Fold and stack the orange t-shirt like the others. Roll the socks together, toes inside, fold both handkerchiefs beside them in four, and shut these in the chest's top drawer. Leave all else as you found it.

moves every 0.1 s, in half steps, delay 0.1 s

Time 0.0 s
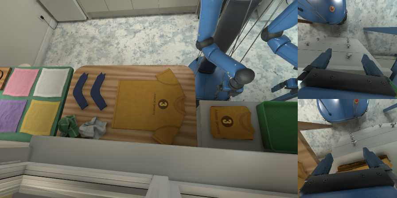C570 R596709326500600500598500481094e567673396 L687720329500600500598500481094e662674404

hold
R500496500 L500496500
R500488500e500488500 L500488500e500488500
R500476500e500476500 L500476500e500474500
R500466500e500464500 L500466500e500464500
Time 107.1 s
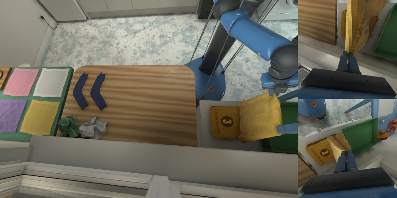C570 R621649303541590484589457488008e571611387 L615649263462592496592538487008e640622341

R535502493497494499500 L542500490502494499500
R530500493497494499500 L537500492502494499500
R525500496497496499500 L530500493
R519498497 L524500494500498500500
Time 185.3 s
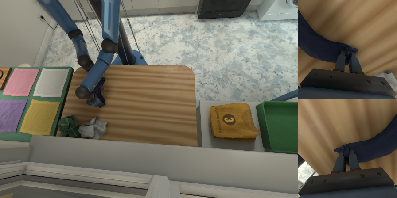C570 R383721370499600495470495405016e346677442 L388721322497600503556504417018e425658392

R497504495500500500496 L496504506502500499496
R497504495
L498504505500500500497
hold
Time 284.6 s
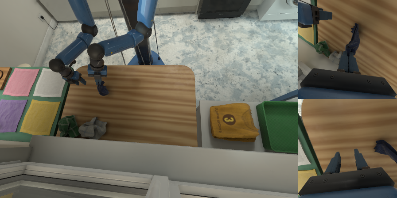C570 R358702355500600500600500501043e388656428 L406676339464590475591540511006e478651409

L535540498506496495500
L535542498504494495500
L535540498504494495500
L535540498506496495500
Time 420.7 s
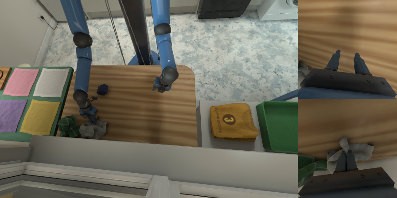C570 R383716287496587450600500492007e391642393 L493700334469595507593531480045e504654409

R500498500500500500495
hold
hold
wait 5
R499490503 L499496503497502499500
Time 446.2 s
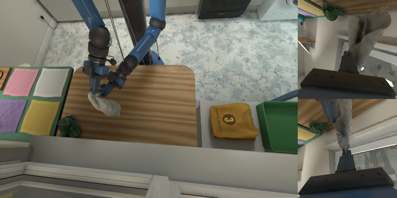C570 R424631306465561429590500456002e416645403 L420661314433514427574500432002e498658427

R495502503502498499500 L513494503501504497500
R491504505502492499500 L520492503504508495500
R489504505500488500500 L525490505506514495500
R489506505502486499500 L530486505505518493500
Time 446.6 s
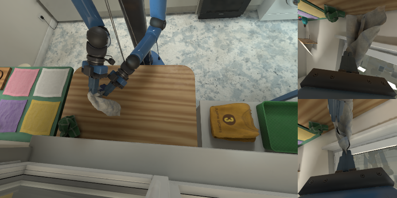C570 R423632306468562428591500459002e415646403 L423660315430517431570500429002e498658427

R488508506503486501500 L532484506507518492500
R486508507503484501500 L537486506507520492500
R488508506502484499500 L538484508507520492500
R490508507502484499500 L537482506506520490500
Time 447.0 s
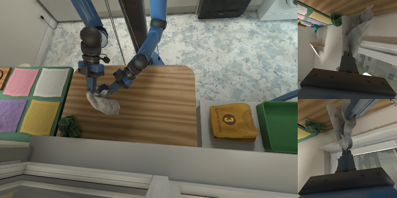C570 R420634308477563426596500470002e411648406 L431657316422525443559500419002e499657425

R495508507502484499500 L538480503508520489500
R501510506502482499500 L536480500508520489500
R505510506502482499500 L532478497505518488500
R510512506502482499500 L531476495503518487500
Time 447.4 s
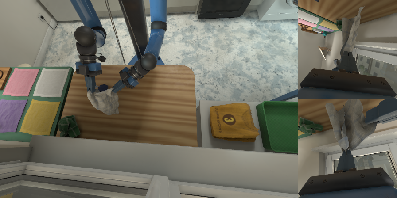C570 R420636309487564425599500483002e407650409 L439653316417534456546500411002e499656419

R513512507502484499500 L533474494503518487500
R515512508500484500500 L533474494505518488500
R515514508501482502500 L533474494505520488500
R514514506503482501500 L533474494504520487500
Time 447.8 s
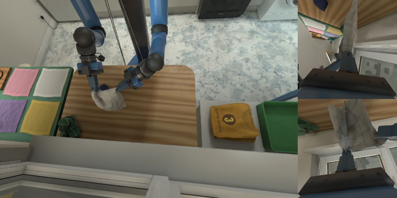C570 R423639311497565424600500496002e405652412 L446647315415543469534499406002e500654408

R514512506502482499500 L533474494504518487500
R514512506502484499500 L531474495505518488500
R513512507502484499500 L531474495503518489500
R510510506501484502500 L529476494503516489500
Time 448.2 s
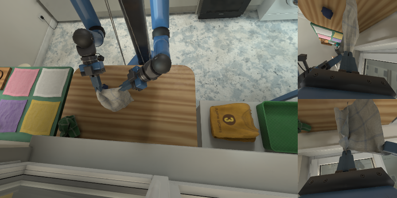C570 R426641312507566425600500509002e404653415 L453642314416552483520499402002e502649396

R507510505501488502500 L525480496503514489500
R505508504501492502500 L521484496501510493500
R502508504501494502500 L516486496501506497500
L511492499
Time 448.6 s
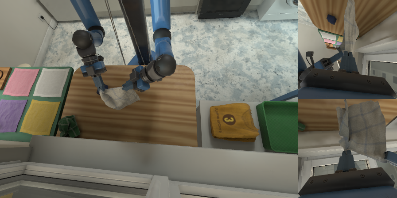C570 R428643313514566427598499518002e403653416 L458638313418557492510500401002e503645388

hold
hold
hold
hold
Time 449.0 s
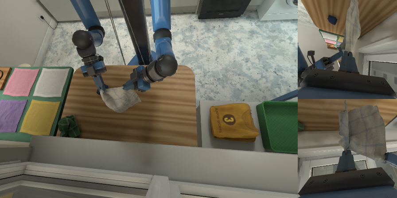C570 R429643313515566427598499519002e403653417 L458637313418557493509500400002e504644386

hold
hold
hold
hold
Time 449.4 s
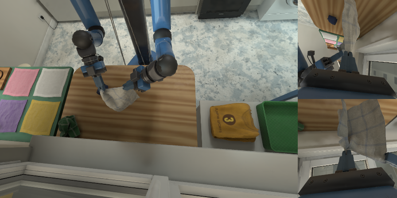C570 R429643313515566427598499519002e403653417 L458637313418557493509500400002e504644386

hold
hold
hold
hold
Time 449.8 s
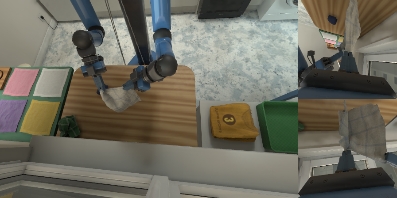C570 R429643313515566427598499519002e403653417 L458637313418557493509500400002e504644386

hold
hold
hold
hold
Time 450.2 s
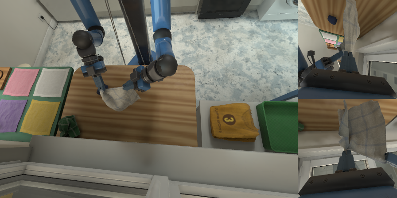C570 R429643313515566427598499519002e403653417 L458637313418557493509500400002e504644386

hold
hold
hold
hold
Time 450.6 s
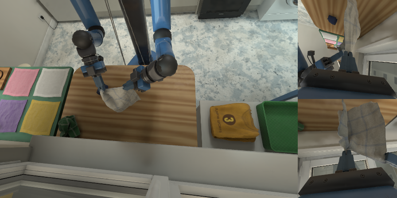C570 R429643313515566427598499519002e403653417 L458637313418557493509500400002e504644386

hold
R497504499 L502496499
R500506500501500502500 L502492499
R506510499501496502500 L502488499
R512516501498494501500 L500486500
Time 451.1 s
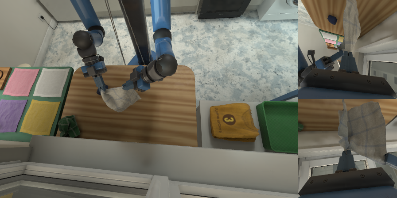C570 R429644313516566427598499520002e403653417 L458637313418557493509500400002e504644386

R516520501498492501500 L499482498
R520520499498492501500 L497478499
R520518499498492501500 L498478501
R516518501498492501500 L498482501
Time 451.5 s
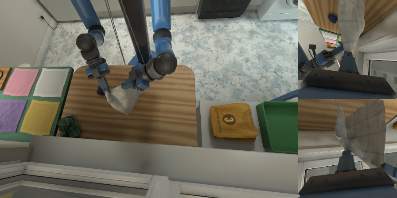C570 R434647312521565427596499526002e402654418 L458633313419558492509500400002e504643385

R511514499498494501500 L498486501
R506510499
L500494500
hold
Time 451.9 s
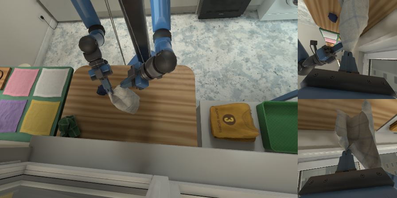C570 R436649312524564427595499530002e402654420 L457632313419558493509500400002e503642384

hold
hold
hold
hold
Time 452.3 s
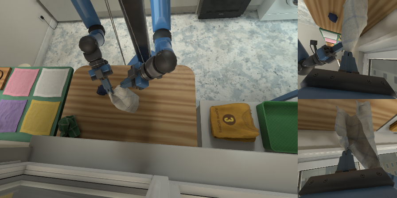C570 R436649312524564427595499530002e402654420 L458631313419558493509500400002e503642384

hold
hold
hold
hold
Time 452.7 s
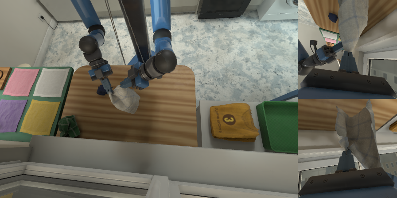C570 R436649312524564427595499530002e402654420 L457631313419558493509500400002e503642384

hold
R496504502501500502510
R496504502501500502505
R496504502501500502516
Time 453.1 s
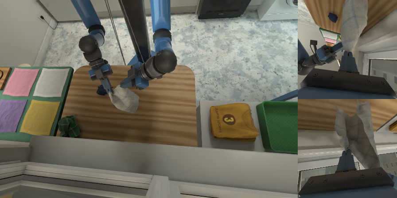C570 R436649312524563427595499531002e402654420 L458631313419558493509500400002e503642384

hold
R497504499501502502500
hold
R500498500501500502516
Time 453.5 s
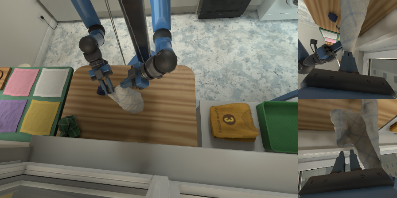C570 R436650312523564427595500530018e402655420 L458631313418557492510500400002e504642384

R497498504
R493496508499500498506
R488496515496496497500
R482494523492492497503
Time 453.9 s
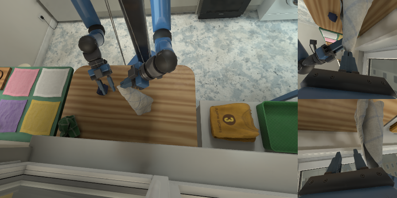C570 R435649313524564427595500531038e402655421 L458631313418557492510500400002e504642384

R478494527492490497500
R476492528491490496503
R474498529491490496500
R474504529492490497500
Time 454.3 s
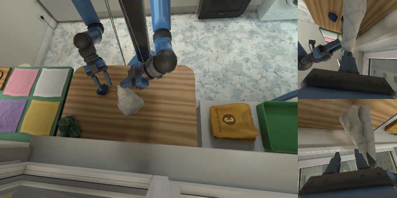C570 R430648319531558425593499538044e398657428 L457631313418557492510500400002e504642384

R475514531492488497500
R475522531491486496500
R476528532493486495500
R476530532493486495503
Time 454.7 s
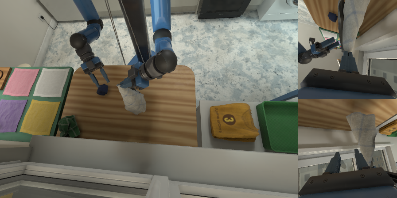C570 R425652326540552425589500546044e395658439 L458631313418557492510500400002e504642384

R476532532493486495500
R476532532493486495505
R478532532493484495500
R479530529493484495500
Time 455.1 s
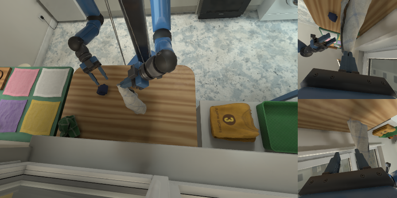C570 R420659333550547427583499556049e395658450 L458631313418557492510500400002e504642384

R480526526494488496500
R483524524494490496500
R488520520495492498500
R489514514497494499500
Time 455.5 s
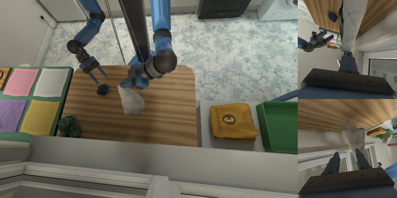C570 R415665339558541430577500563049e397657456 L458631313418557492510500400002e504642384

hold
hold
R500500500
hold
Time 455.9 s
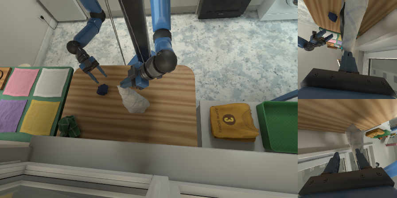C570 R415666340559541431576500565049e398657457 L458631313418557492510500400002e504642384

hold
hold
hold
hold
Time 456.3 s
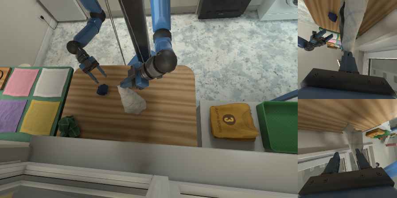C570 R414666340559541431576500565049e398657457 L458631313418557492510500400002e504642384

hold
hold
hold
hold
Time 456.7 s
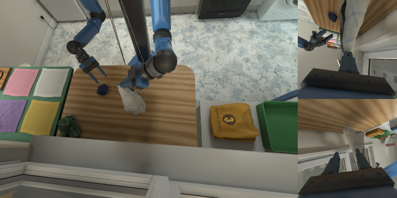C570 R414666340559541431576500565049e398657457 L458631313418557492510500400002e504642384

hold
hold
hold
hold
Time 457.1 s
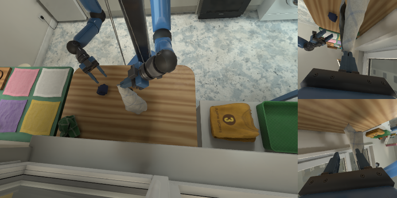C570 R414666340559541430576500565049e398657457 L458631313418557492510500400002e504642384

hold
hold
hold
hold
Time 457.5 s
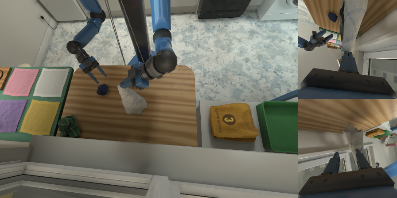C570 R414666340559541430576500565049e398657457 L458631313418557492510500400002e504642384

hold
hold
hold
hold
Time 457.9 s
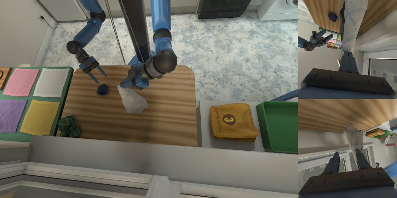C570 R414666340559541430576500565049e398657457 L458631313418557492510500400002e504642384

hold
hold
hold
hold
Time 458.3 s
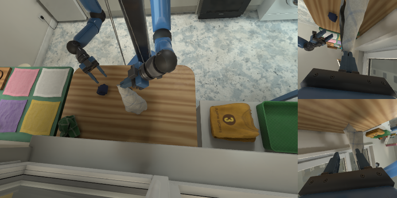C570 R414666340559541430576500565049e398657457 L458631313418557492510500400002e504642384

hold
hold
hold
hold
